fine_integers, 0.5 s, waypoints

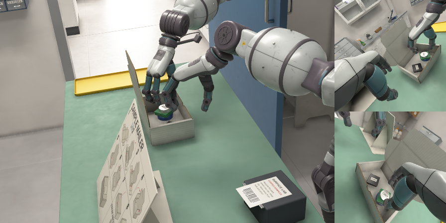R 649 -273 953, 1 1 -100, 87 50 1, 54, tips 21 21 153, 30 95 155, 6 95 154. L 644 -29 1037, 8 -5 -100, -86 50 -9, 68, tips 21 -14 153, 30 -102 155, 6 -103 154. Base. Camera 1037 1036 1675, -25 -83 -50, -94 34 -9
64891,-27345,95290,15756,27137,140,5367,2139,2100,15337,3030,9499,15513,572,9516,15434,64433,-2865,103746,-15375,26876,-1285,6766,2093,-1399,15312,3019,-10160,15491,561,-10250,15428,0,0,0

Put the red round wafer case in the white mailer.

62180,-38384,98181,14511,27810,86,7344,2136,1069,15336,2959,10478,15444,570,10504,15436,64448,-2878,103726,-15375,26876,-1285,6799,2104,-1372,15311,3017,-10182,15492,563,-10265,15429,1,-2,-1
